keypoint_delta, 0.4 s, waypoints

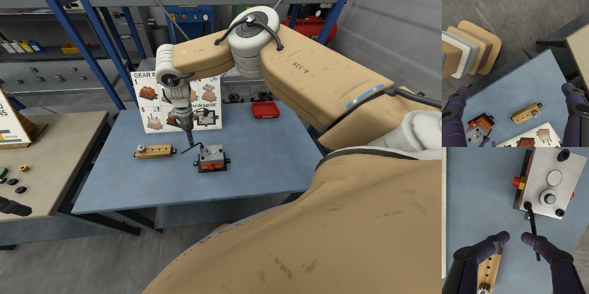R -124 468 398, 0 100 0, 29 0 -96, 15, tips 0 -16 146, 0 16 147. L -412 268 99, 0 100 0, -91 0 42, 126, tips 0 75 146, 0 -74 147. Base. Head -35 52. Camera 599, 0 79 61, 100 0 0

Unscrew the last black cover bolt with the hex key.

R513484487519499513535499510t500500500i500499500 L500500500 B500500500
